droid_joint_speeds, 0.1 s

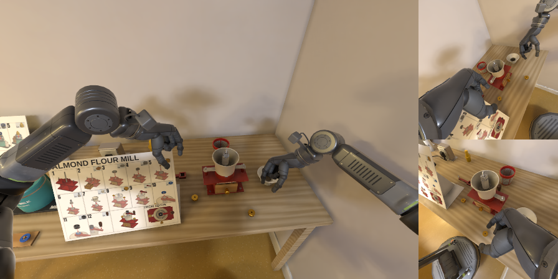R joints 67 34 -67 78 95 -74 18, 484 -90 198, -58 28 -77, 76 54 -37, 26, tips 15 18 125, 15 75 125, 6 43 74, -10 40 66, -21 39 60. L joints 53 62 -32 129 76 -83 46, 389 202 349, -7 -25 -97, -97 26 0, 26, tips 15 -18 124, 15 -75 126, 6 -43 74, -10 -40 66, -21 -39 60. Torso joints 350. Base. Camera 80 22 693, 75 19 -63, 24 -97 0

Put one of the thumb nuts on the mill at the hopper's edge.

[-0.42, 0.12, -0.06, 0.34, -0.50, 0.70, 0.01, 0.73, 0.000, 0.000, 0.000, 0.000, 0.000, 0.000, 0.000, 0.000, 0.000, 0.000, 0.000, 0.000, 0.000, 0.000, 0.000, 0.00, 0.00, 0.00, 0.01, 0.00, 0.00, 0.00, 0.73, 0.000, 0.000, 0.000, 0.000, 0.000, 0.000, 0.000, 0.000, 0.000, 0.000, 0.000, 0.000, 0.000, 0.000, 0.000, 0.000, 0.000, 0.000, 0.00]
